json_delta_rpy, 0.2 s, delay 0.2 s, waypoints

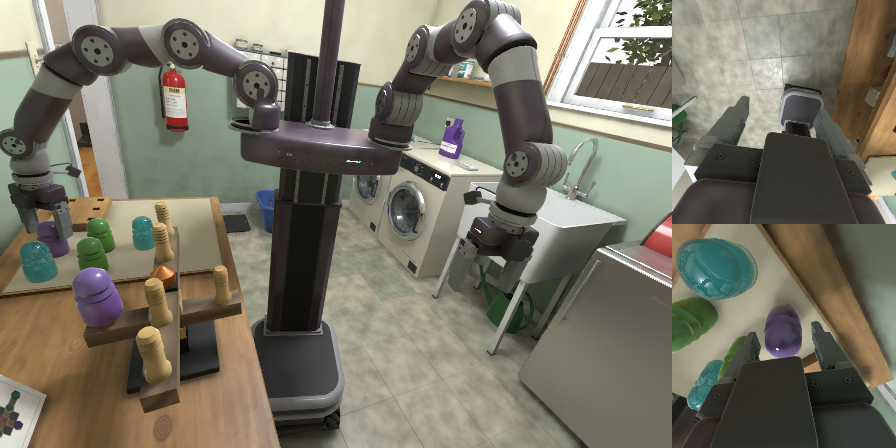R 135 -674 878, 1 -1 -100, -25 -97 0, 75. L 515 250 1039, 0 0 -100, 0 -100 0, 94. Base. Camera 915 -133 1351, -87 21 -45, 16 98 15

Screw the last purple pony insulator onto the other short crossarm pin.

{"right": {"position": {"x": 0.3, "y": -0.5, "z": -32.8}, "rotation": {"roll": -0.3, "pitch": 0.0, "yaw": -0.1}}, "left": {"position": {"x": 0.0, "y": 0.8, "z": -0.2}, "rotation": {"roll": -0.1, "pitch": 0.0, "yaw": 0.0}}}
